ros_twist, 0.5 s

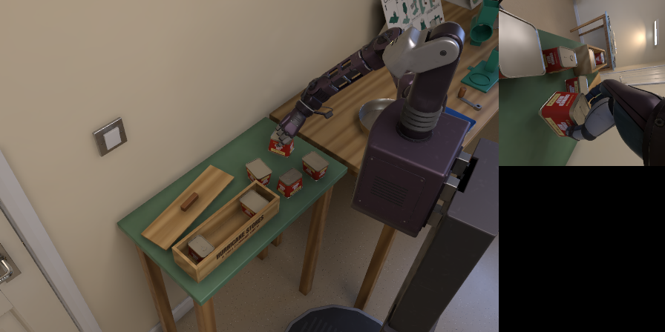R 467 -267 980, 49 6 -87, -14 99 -1, 29, tips 14 9 104, 13 65 105, 5 37 54, -8 34 48, -18 34 44. Base. Camera -37 709 2039, 37 -57 -74, -84 -55 0

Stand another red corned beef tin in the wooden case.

twist: {linear: {x: -0.025, y: 0.218, z: 0.074}, angular: {x: 0.01, y: -0.07, z: -0.24}}
gripper: {position: 0.015}
thumb: {thumb_x: 0.000, thumb_y: 0.000, thumb_z: 0.000}
index: {index_x: 0.000, index_y: 0.000, index_z: 0.000}
middle: {middle_x: 0.000, middle_y: 0.000, middle_z: 0.000}
ring: {ring_x: 0.000, ring_y: 0.000, ring_z: 0.000}
little: {little_x: 0.000, little_y: 0.000, little_z: 0.000}
cmd_vel: {linear: {x: 0.000, y: 0.000}, angular: {z: 0.000}}
